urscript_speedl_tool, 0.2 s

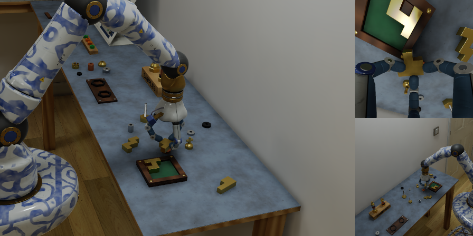R 41 836 1331, 0 100 1, -39 -1 92, 26, tips 0 -25 133, 22 14 132, -11 7 132. Base. Camera 881, 4 49 87, 100 -8 0

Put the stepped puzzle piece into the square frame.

speedl(in_tool([0.026, -0.117, 0.004, -0.01, -0.01, 1.38]), a=5)
rq_move(234)
set_thumb([0.000, 0.000, 0.000])
set_index([0.000, 0.000, 0.000])
set_middle([0.000, 0.000, 0.000])
set_base([0.000, 0.000, 0.00])
